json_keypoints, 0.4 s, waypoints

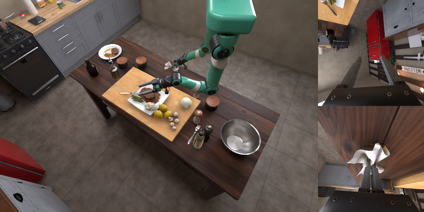R 301 -330 919, 56 -27 -79, 43 90 0, 2. L 433 275 1284, 93 16 -34, -17 98 0, 58. Base. Camera 158 923 2119, 14 -54 -83, -99 -16 -6
{"right": {"points": [234.0, -297.7, 1013.5, 296.2, -339.9, 919.3, 305.7, -319.9, 919.3]}, "left": {"points": [321.8, 256.0, 1324.7, 426.1, 314.1, 1283.7, 439.7, 236.8, 1283.8]}, "base": [0.0, 0.0, 0.000]}

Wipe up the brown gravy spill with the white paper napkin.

{"right": {"points": [248.1, -284.0, 1012.7, 311.0, -324.8, 918.4, 319.6, -306.7, 918.5]}, "left": {"points": [321.9, 256.5, 1324.8, 426.2, 314.6, 1283.8, 439.7, 237.2, 1283.9]}, "base": [0.0, 0.2, 0.000]}
